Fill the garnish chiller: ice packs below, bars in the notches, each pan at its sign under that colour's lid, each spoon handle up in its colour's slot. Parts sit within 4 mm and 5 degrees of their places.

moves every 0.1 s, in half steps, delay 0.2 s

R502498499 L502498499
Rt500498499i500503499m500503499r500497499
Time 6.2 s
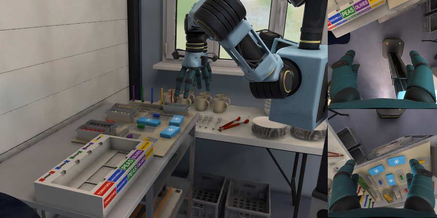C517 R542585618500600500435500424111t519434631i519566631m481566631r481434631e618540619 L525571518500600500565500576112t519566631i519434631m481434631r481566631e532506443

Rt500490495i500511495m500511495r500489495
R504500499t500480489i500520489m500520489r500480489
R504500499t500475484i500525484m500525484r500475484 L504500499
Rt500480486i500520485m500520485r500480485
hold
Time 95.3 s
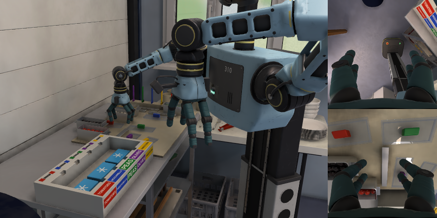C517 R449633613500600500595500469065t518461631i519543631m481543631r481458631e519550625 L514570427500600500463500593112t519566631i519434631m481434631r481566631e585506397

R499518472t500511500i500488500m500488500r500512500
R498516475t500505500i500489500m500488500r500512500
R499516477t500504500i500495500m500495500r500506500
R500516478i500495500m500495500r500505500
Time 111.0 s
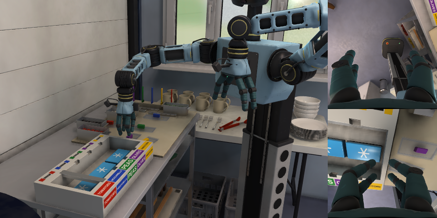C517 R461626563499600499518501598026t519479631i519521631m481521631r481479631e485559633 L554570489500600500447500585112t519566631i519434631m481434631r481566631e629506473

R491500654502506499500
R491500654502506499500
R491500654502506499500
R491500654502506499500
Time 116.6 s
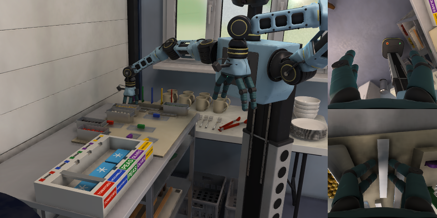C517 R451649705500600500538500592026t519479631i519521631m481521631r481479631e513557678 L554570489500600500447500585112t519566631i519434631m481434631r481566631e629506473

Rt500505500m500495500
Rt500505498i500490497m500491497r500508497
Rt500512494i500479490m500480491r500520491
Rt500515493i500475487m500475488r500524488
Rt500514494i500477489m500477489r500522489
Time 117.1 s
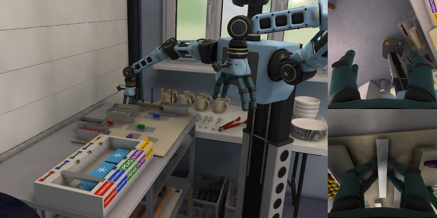C517 R451649705500600501538499592018t518483631i519518632m481518631r481483631e513557678 L554570489500600500447500585112t519566631i519434631m481434631r481566631e629506473

R503492498t500517492i500473485m500473485r500527485
R502484499t500519491i500470483m500470483r500530483
R503478501
R503476501t500520491i500468482m500468482r500531482
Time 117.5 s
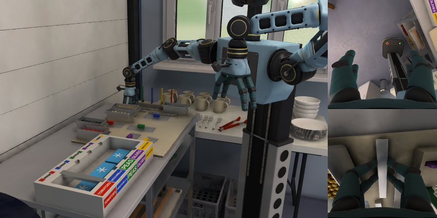C517 R451649705500600500538499592015t518484630i519516630m481516630r481484630e513557678 L554570489500600500447500585112t519566631i519434631m481434631r481566631e629506473

R504482499t500520490i500468481m500468481
hold
hold
hold
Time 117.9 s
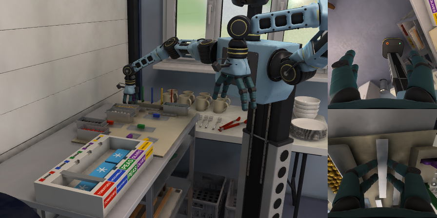C517 R451646705500600500538500592015t518484629i519516630m481516630r481484630e514555679 L554570489500600500447500585112t519566631i519434631m481434631r481566631e629506473

Ri500467480r500532481
hold
R503492498
R503472498
R503448493
R502422477m500467480
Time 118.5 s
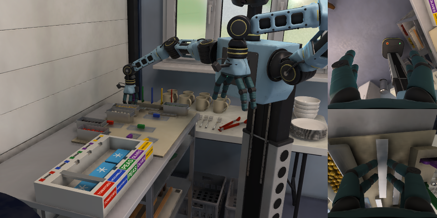C517 R451645705500600500538500592015t518484629i519516630m481516630r481485630e515555680 L554570489500600500447500585112t519566631i519434631m481434631r481566631e629506473

R503408453e548484526 Le498498501
R501418418
R502440386500498500500
R501464363
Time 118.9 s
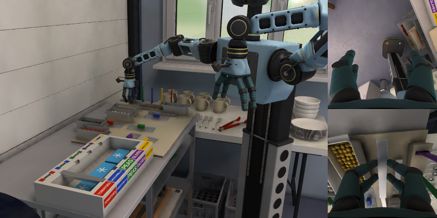C517 R451634700500600500538500592015t518484629i519516630m481516630r481484630e520552683 L554570489500600500447500585112t519566631i519434631m481434631r481566631e629506473

R501480351
R500488347497498499500
R502494346
R504494345497498499500
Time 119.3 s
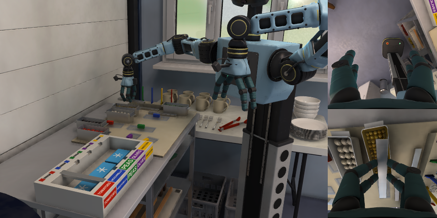C517 R451628680500600501538499593015t518484629i519516630m481516630r481484630e524551685 L554570489500600500447500585112t519566631i519434631m481434631r481566631e629506473

R504496345
R504496345
R502496346497498499500
R502494346
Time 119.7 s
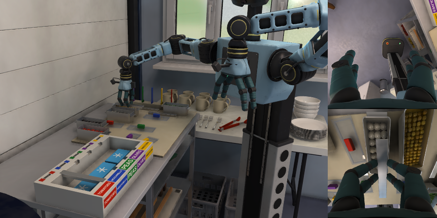C517 R450628656500600500537500593015t518484629i519516630m481516630r481484630e520551683 L554570489500600500447500585112t519566631i519434631m481434631r481566631e629506473

R502494346
R502494346500498500500
R502496346e428512434
R502496346498498501500e427510426
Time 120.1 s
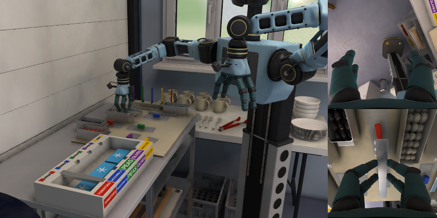C517 R450627631500600500536500593015t518484629i519516630m481516630r481484630e511553677 L554570489500600500447500585112t519566631i519434631m481434631r481566631e629506473

R502494346498498501500e429506417
R503494347
R501492349498498501500
R501494349
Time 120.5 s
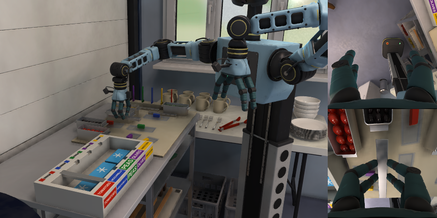C517 R450627607500600500535500594015t518484629i519516630m481516630r481484630e500555666 L554571489500600500447500585112t519566631i519434631m481434631r481566631e629506473

R503494347498498501500
R503496347
R503496347500498500500
R502500350
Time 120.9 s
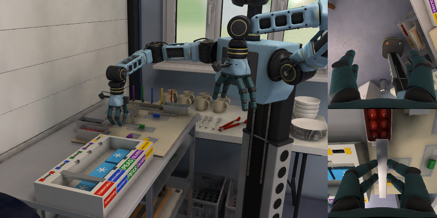C517 R449626583500600500534500594015t518484629i519516630m481516630r481484630e490557650 L554570489500600500447500585112t519566631i519434631m481434631r481566631e629506473

R503504355498498501500
R503510369498498501500
R503516388
R501522418498498501500
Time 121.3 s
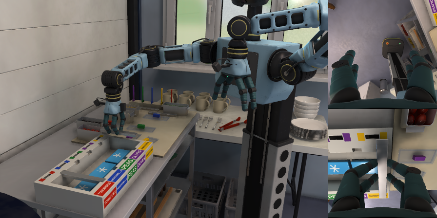C517 R449627559501600500533499594015t518484629i519516630m481516630r481484630e485559629 L554571489500600500447500585112t519566631i519434631m481434631r481566631e629506473

R501526447
R501522473
hold
hold
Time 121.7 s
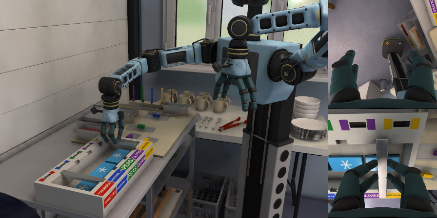C517 R449630546501600500533500595015t518484629i519516630m481516630r481484630e485562613 L554571489500600500447500585112t519566631i519434631m481434631r481566631e629506473

hold
hold
hold
hold
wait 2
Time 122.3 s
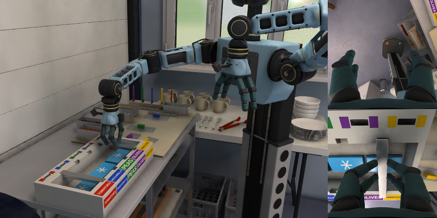C517 R449632545500600500533500595015t518484629i519516630m481516630r481485630e486562611 L554571489500600500447500585112t519566631i519434631m481434631r481566631e629506473

R501498504
Rt500519491r500533480
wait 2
R502498503
hold
R502500503
R504502502
R504508502
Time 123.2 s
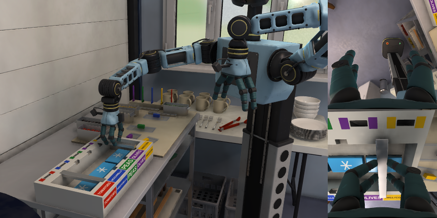C517 R449632545500600500533500595015t518484629i519516630m481516630r481485630e486562612 L554571489500600500447500585112t519566631i519434631m481434631r481566631e629506473

R504514502
R501520502
R501520502
R502516503
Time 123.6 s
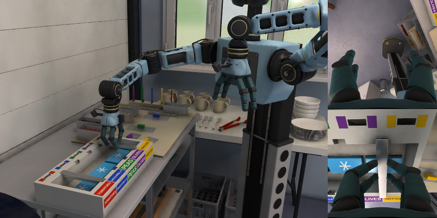C517 R449633545500600500533500595015t518484629i519516630m481516630r481485630e486563612 L554571489500600500447500585112t519566631i519434631m481434631r481566631e629506473

hold
hold
R501500502
hold
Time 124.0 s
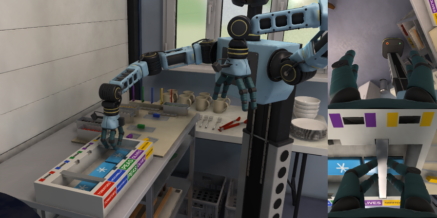C517 R449636545500600500533500595015t518484629i519516630m481516630r481485630e486564611 L554571489500600500447500585112t519566631i519434631m481434631r481566631e629506473

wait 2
Rt500510497i500482492m500482492r500518492
R501498502t500501500i500501500m500501500r500501500
Rt500498500i500502500m500502500r500498500
R502494503t500498500i500502500m500502500r500498500
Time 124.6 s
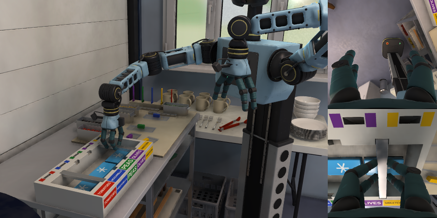C517 R449636545500600500533500595016t518484630i519516630m481516630r481484630e486564611 L554571489500600500447500585112t519566631i519434631m481434631r481566631e629506473

R503474505
R503452512500498500500
R508442545500488500500t500487500i500513500m500513500r500487500
R514446584500476500500t500474501i500526501m500525501r500475501e490466595
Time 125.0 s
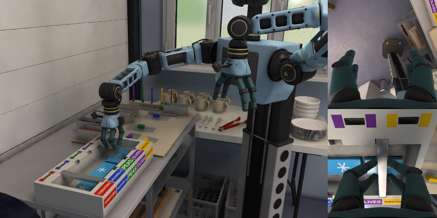C517 R449634545500600500532500595020t518482630i519519631m481519631r481482630e486564611 L554571489500600500447500585112t519566631i519434631m481434631r481566631e629506473

R518460615500468500500t500464501i500536501m500536501r500464501
R522476632500464500500t500464500i500541499m500541499r500460499
R522488636502462499500t500461490i500542490m500542490r500457490
R523494638502462499500t500458481i500543481m500544481r500456481
